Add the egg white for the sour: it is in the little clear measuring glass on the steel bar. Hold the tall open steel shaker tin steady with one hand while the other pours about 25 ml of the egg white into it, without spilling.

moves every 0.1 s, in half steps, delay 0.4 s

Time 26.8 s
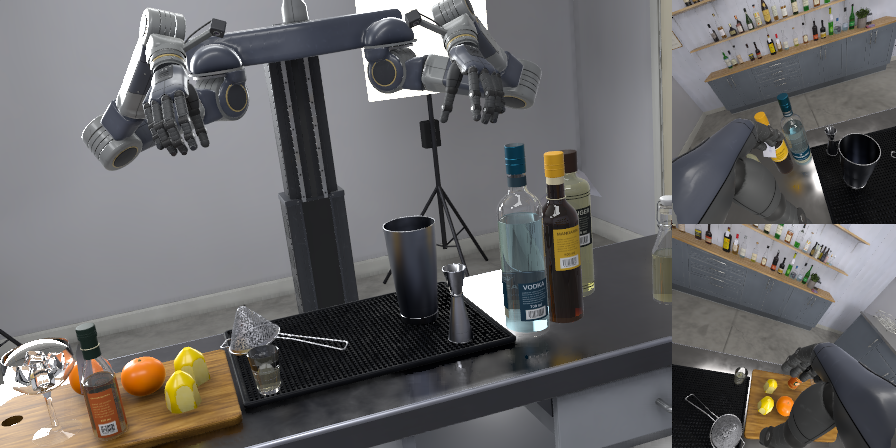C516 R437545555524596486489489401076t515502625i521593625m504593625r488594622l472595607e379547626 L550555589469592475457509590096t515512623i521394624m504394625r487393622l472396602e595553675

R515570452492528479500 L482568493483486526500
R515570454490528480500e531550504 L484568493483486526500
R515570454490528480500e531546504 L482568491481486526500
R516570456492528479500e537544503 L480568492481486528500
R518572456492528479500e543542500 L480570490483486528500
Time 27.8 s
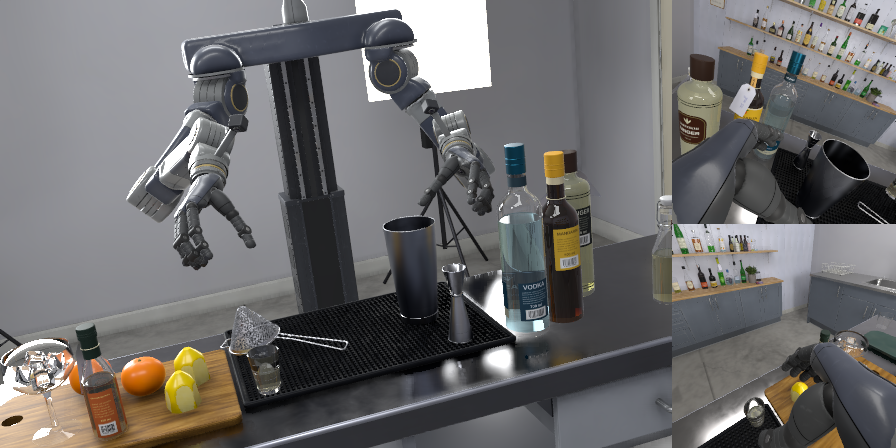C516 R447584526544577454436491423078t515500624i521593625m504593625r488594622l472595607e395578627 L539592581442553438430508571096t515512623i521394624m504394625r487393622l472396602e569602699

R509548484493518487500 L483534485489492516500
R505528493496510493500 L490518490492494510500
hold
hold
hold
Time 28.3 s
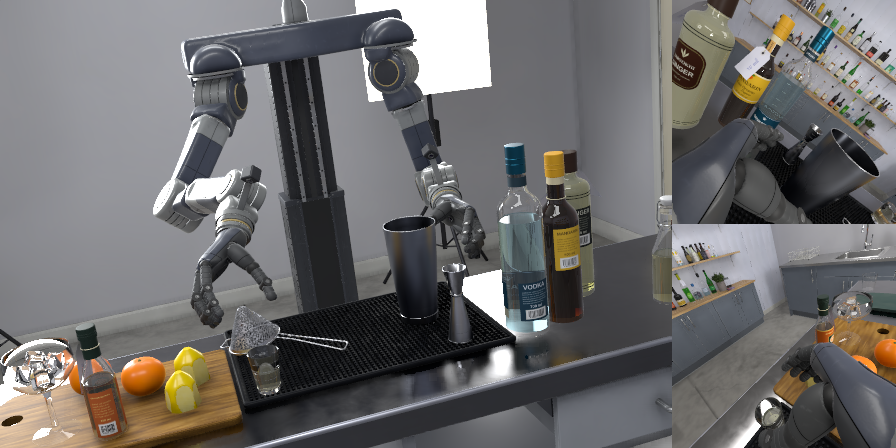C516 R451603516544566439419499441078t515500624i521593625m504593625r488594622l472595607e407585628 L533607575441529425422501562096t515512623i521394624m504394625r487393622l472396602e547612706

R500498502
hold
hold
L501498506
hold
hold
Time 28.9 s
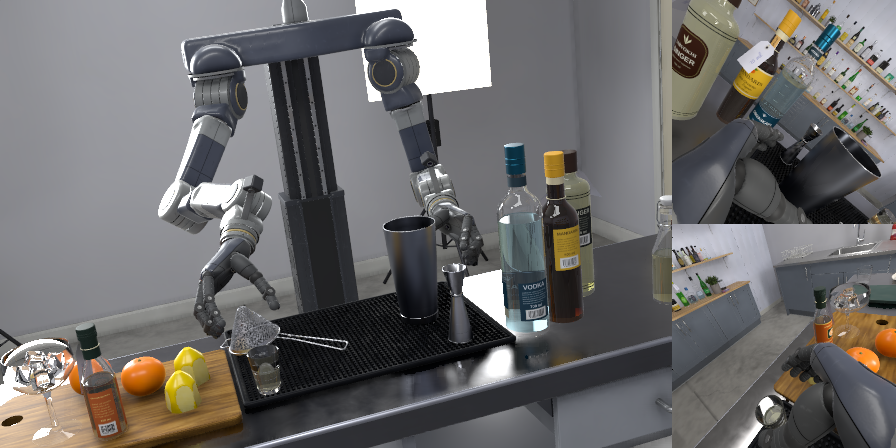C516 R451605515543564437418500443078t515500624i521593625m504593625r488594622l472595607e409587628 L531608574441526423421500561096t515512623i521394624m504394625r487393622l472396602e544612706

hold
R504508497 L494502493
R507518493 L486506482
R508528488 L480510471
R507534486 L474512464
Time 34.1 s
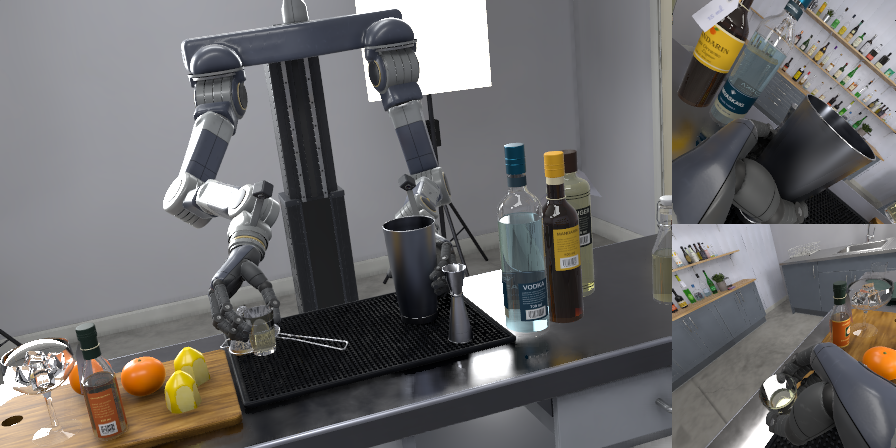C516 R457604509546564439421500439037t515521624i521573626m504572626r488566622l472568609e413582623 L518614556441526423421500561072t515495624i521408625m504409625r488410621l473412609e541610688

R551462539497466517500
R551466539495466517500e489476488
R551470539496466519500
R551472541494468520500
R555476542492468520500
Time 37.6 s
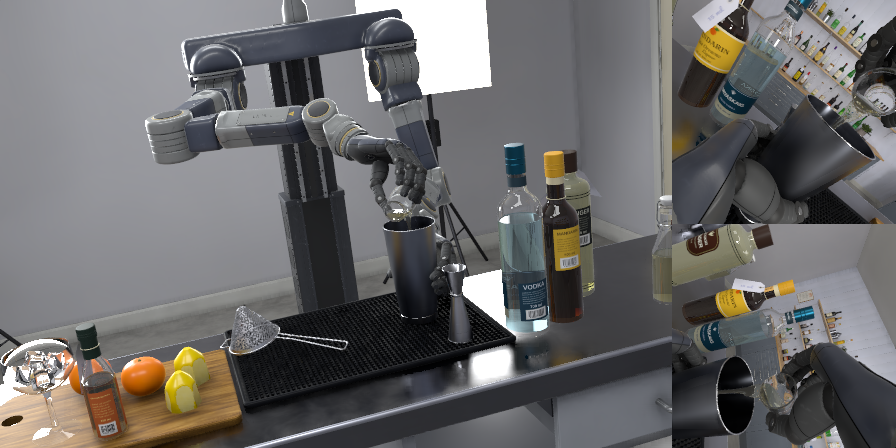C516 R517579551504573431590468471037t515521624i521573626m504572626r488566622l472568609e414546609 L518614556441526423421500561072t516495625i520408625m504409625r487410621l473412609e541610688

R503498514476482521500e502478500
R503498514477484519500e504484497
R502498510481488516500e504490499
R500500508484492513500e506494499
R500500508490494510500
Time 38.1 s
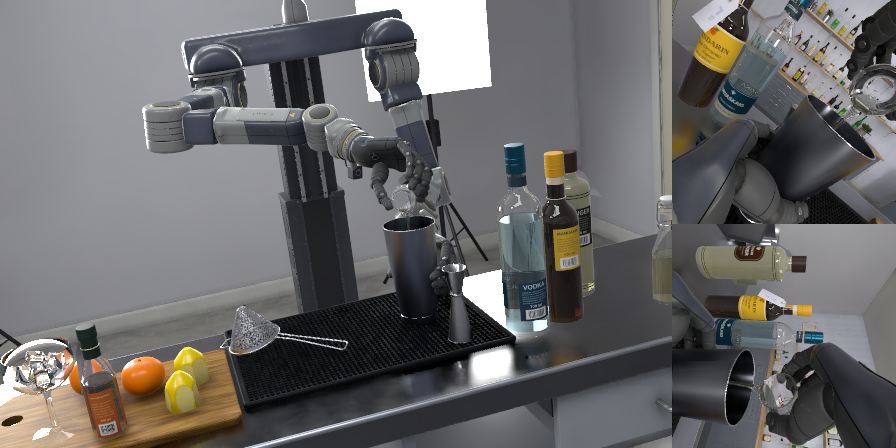C516 R518579553505557418598483495037t515521624i521573626m504572626r488566622l472568609e413541609 L518614556441526423421500561072t515495625i520408625m504409625r487410621l473412609e541610688

R501498506493496507500
R501498504496498503500
hold
hold
hold
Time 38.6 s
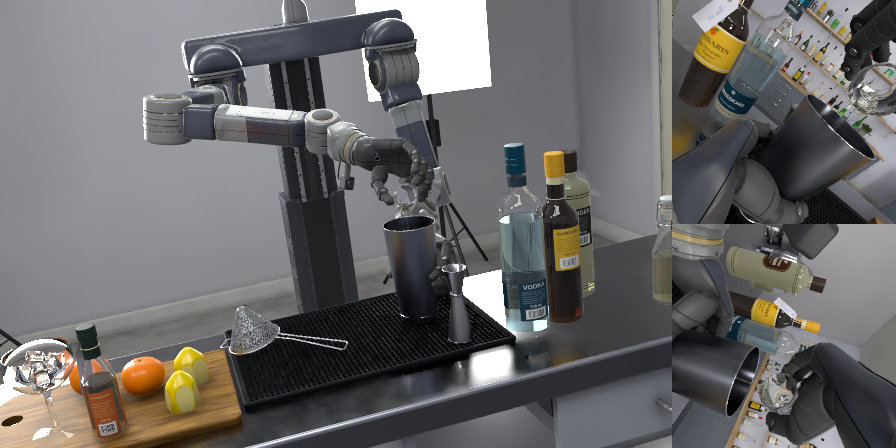C516 R519578555507543410600498507037t515521624i521573626m504572626r488566622l472568609e414538609 L518614556441526423421500561072t515495624i521408625m504409625r487410621l473412609e541610688

hold
R500498500507504494500
R500498498514508487500
R497498495519512482500
R496498493524516479500
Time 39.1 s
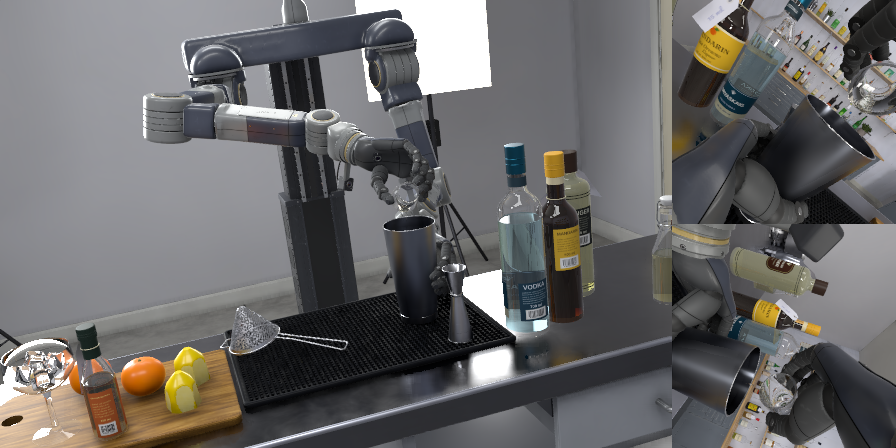C516 R519578555508542410600499508037t515521624i521573626m504572626r488566622l472568609e414537609 L518614556441526423421500561072t515495624i521408625m504409625r487410621l473412609e541610688

R496496493524518479500
R496496493522518479500
R496498493522520479500
R494498493522520479500t500516497m501493498 Lt499482499
R493498495522520479500e504516501
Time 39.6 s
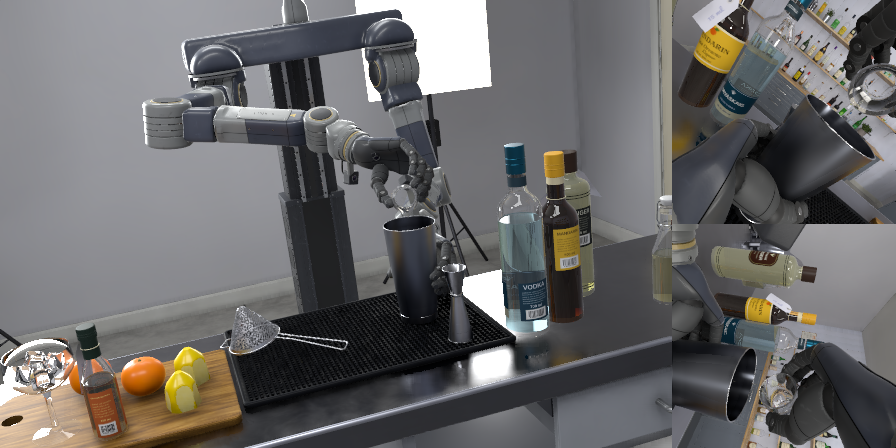C516 R519578553506554416599486498037t515521624i521573626m504572626r488566622l472568609e413540609 L518614556441526423421500561072t515495624i521408625m504409625r487410621l473412609e541610688

R493496495520522480500 Le507496494
R493496495520522480500
R491494494520522478500
R488490492520522478500e498514502
R484490491520522478500e498506500
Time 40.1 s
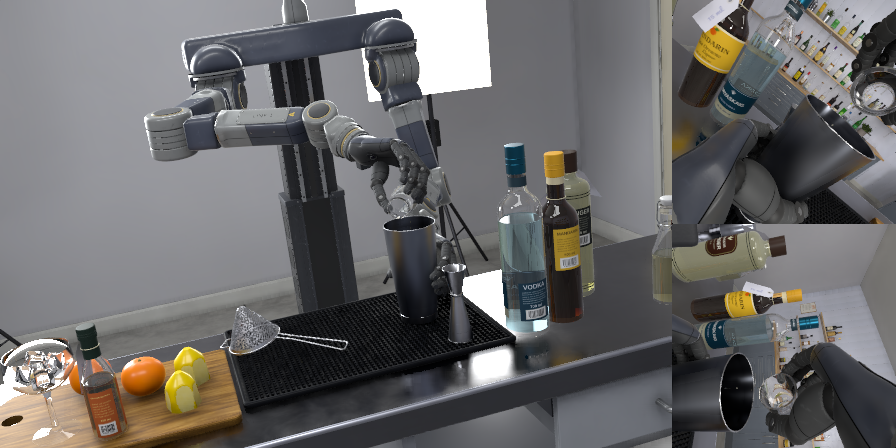C516 R517579551504570429592470475037t515520624i521572626m504572626r488566622l472568609e414545609 L518614556441526423421500561072t515495624i521408625m504409625r487410621l473412609e541610688

R479486486518524478500e495510503
R474484483516524480500
R470486482516524480500
R467490480516526478500
R467492478514526479500
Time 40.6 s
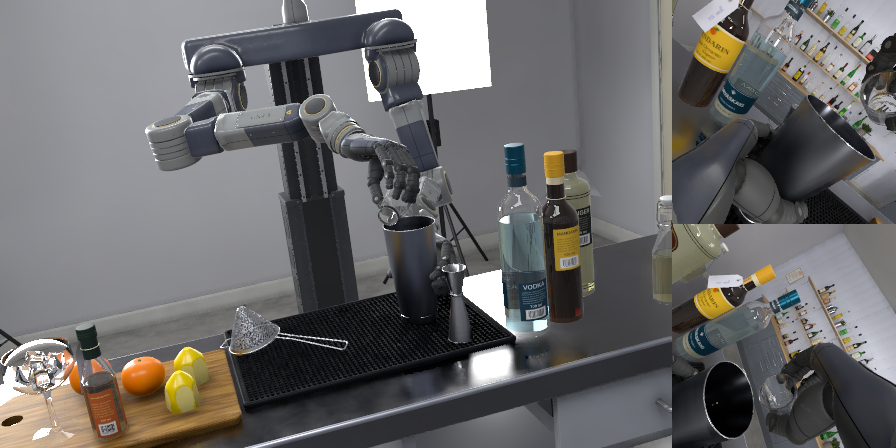C516 R514578549506582443577460450037t515520624i521572626m504572626r488566622l472568609e414550610 L518614556441526423421500561072t515495624i521408625m504409625r487410621l473412609e542610688

R465494477514526479500
R463496477514526477500e493512504
R465498477514526477500
R463500477512526477500
R463502477512526477500
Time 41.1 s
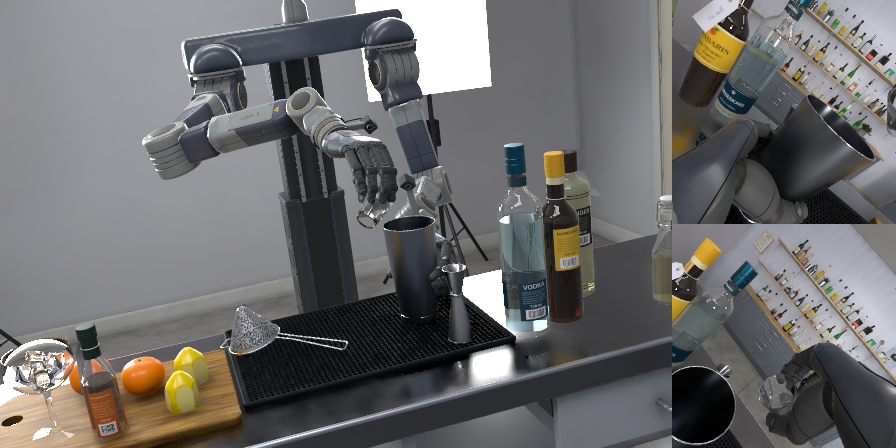C516 R507575544512589455553456427037t515520624i521572626m504572626r488566622l472568609e412554611 L518614556441526423421500561072t515495624i521408625m504409625r487410621l473412609e542610688

R463504477512526477500
R463506477510526478500t502517497m500494498
R463510477510526478500e495516507
R461510477509526476500e495512505
R461510477507528476500
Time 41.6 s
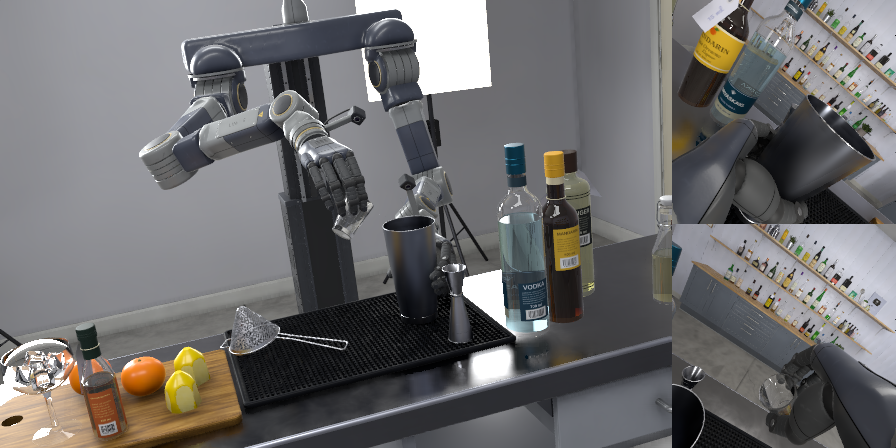C516 R497576537521590463523458412037t515520624i521572626m504572626r488566622l472568609e410559613 L518614556441526423421500561072t515495624i521408625m504409625r487410621l473412609e542610688

R461514477507528476500
R461516477507526476500
R460516475505526476500
R460520475503528477500
R461522477503528477500
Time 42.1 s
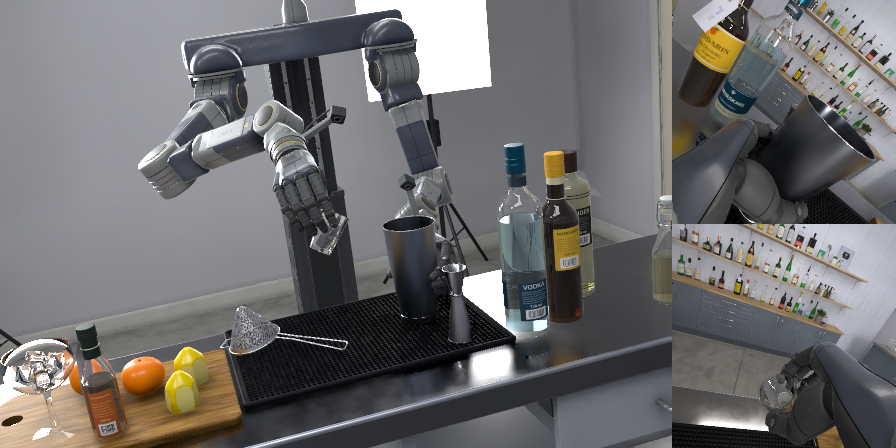C516 R486578529533588464491465407037t515520625i521572626m504572625r488566622l472568609e408564615 L518614556441526423421500561072t515495624i521408625m504409625r487410621l473412609e542610688

R459526478503528477500
R459528478503528477500e504516507
R458532476501528475500
R458536476500530478500
R461542477500530478500
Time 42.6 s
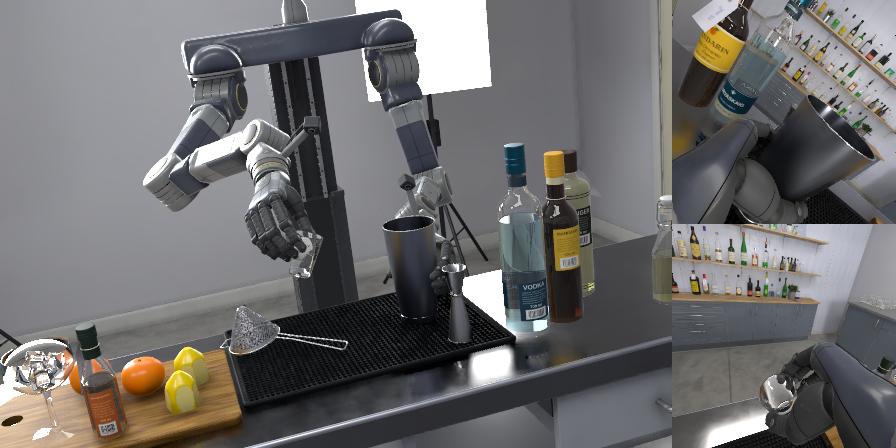C516 R476584522542581459460476411037t515520625i521572626m504572625r488566622l472568609e408571618 L518614556441526423421500561072t515495624i521408625m504409625r487410621l473412609e542610688

R463548479500530478500
R465560478498530480500
R468570482498530482500e526516505
R475580487498522488500e523514503
R484580491499514494500e523512503
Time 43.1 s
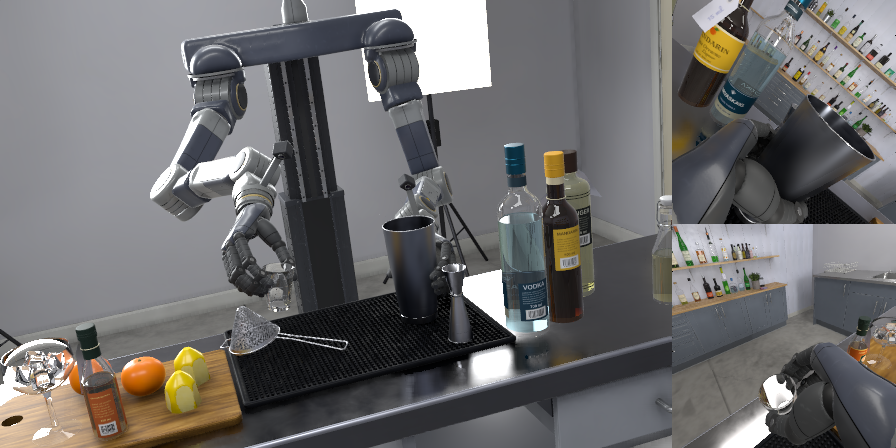C516 R464594514547571448433490426037t515520625i521572626m504572625r488566622l472568609e410577621 L518614556441526423421500561072t515495624i521408625m504409625r487410621l473412609e542610688

R491566498
R496544503
R501528504
R501516504
hold
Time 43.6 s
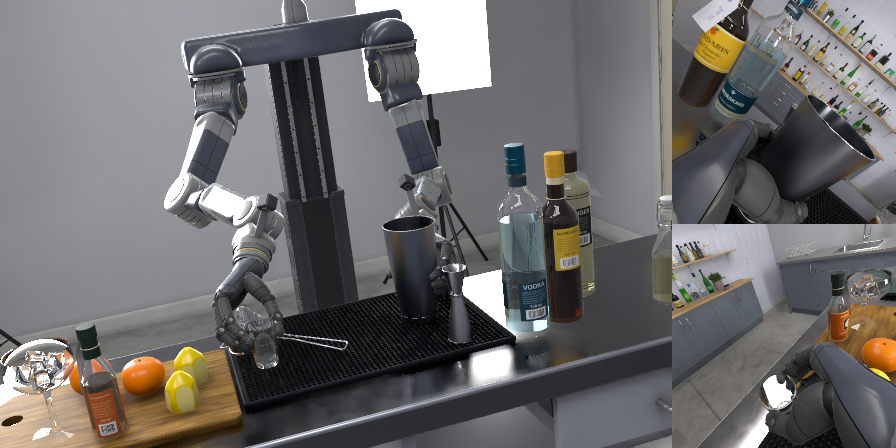C516 R456614508544564437418500443037t515520625i521572626m504572625r488566622l472568609e415583623 L518614556441526423421500561072t515495624i521408625m504409625r487410621l473412609e542610688

R499500504
hold
hold
R500498502t501515497i500491498m500495499 Lt500485500i500509501m500505500
Rt500506499i500496499m500498499 Lt500494500i500504500m500502500r500501500
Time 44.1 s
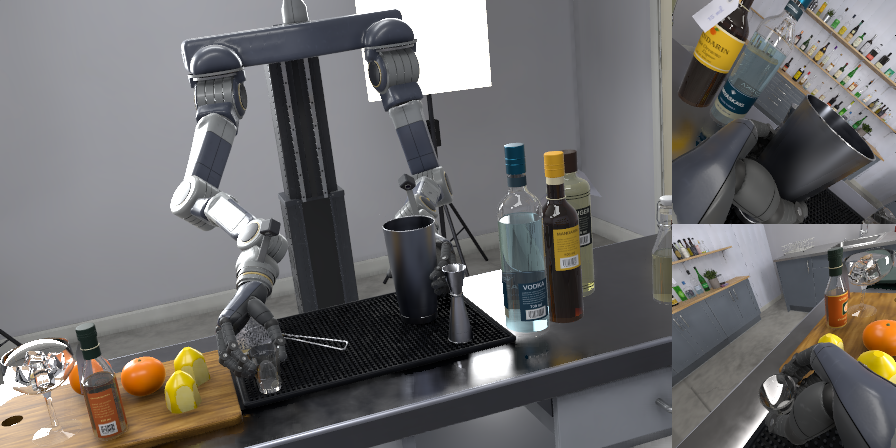C516 R456622508543564437418500443037t515520625i521572626m504572625r488566622l472568609e417585624 L518614556441526423421500561072t515495624i521408625m504409625r487410621l473412609e542610688

Rt500499500i500501500m500501500r500501500 Lt500501500i500499500m500499500r500499500
Rt500498500i500502500m500502500r500502500l500502500 Lt500502500i500498500m500498500r500498500l500498500
Rt500497500i500503500m500503500r500504500l500504500 Lt500503500i500497500m500497500r500497500l501499500
Rt500497500i500504500m500504500r500505500l500505500 Lt500503500i500496500m500496500r500496500l501498500
Rt500491500i500509500m500509500r500512500l500516500 Lt500510500i500491500m500490500r500491500l500489495
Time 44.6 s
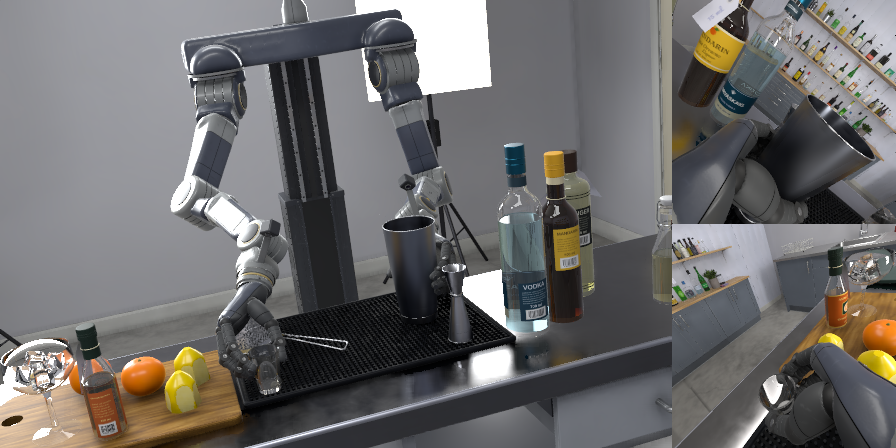C516 R456622508543564437417500444038t515520625i521572626m504572626r488566622l472568609e418584624 L518614556441526423421500561073t515495624i521408625m504408625r487410621l473412609e542610688

Rt500491500i500510500m500510500r500512500l501514500 Lt500510500i500493500m500492500r500492500
Rt500494500r500512500 Lr500493500l499492497
Rr500508500l500503500 Ll499494497
R501496504t500499500m500502500l500503500 L503498504t500502499i500499500m500498500r500496500l499494497
R497486507t500492500i500508500m500508500r500510500l500507499 L508496511t500504499i500497499m500496500r500496500l499495497
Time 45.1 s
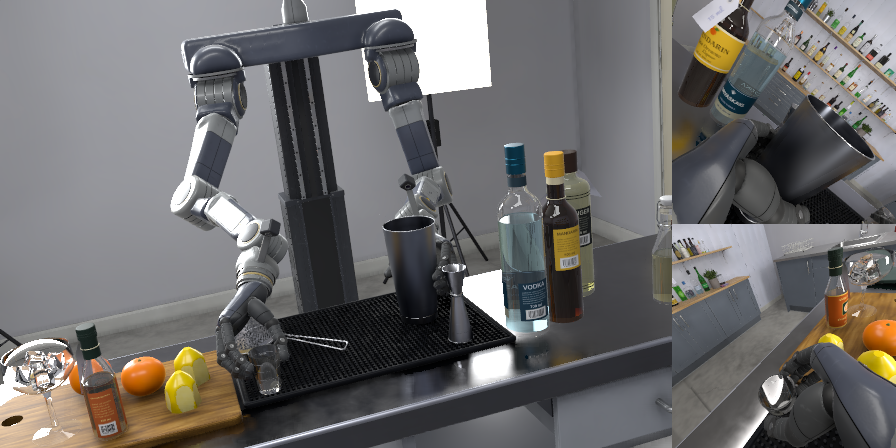C516 R456622508543564437417500443049t515514625i521578626m504578626r488573622l472576610e417584624 L518614556441526423421500561086t515502625i521400625m504402625r487404621l474408608e542610688

R493474514m500508500 L515492522
R489458518l500505498 L523486532
R488444523l500503499 L531482541
R485434526e470494504 L536476548
R485426526e469490500 L539468553
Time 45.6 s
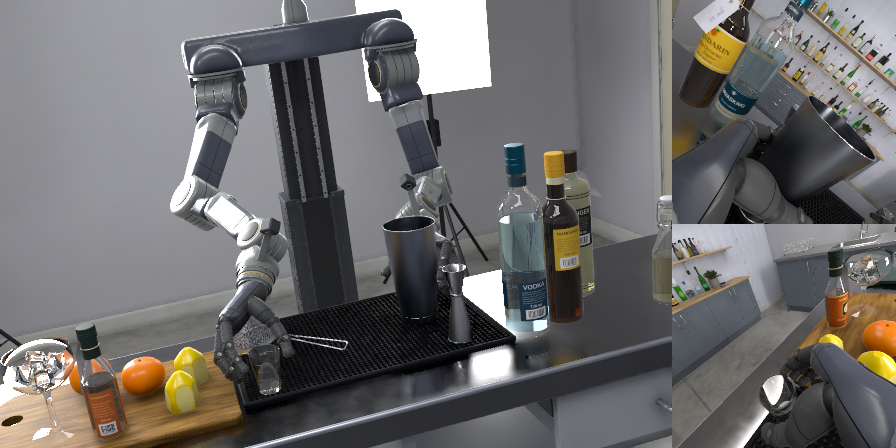C516 R456621508543564437418500443067t515506625i521588626m504587626r488588622l473589609e417585624 L519614557441526423421500561096t515510623i521396625m504395625r487394622l472397603e543610689

R486420523e475488497 L539460551
R486420521e480484494 L534456548
R489424516e486480491 L526454538
R494436511e492480489 L518456527
R495450507e496484489 L512462518
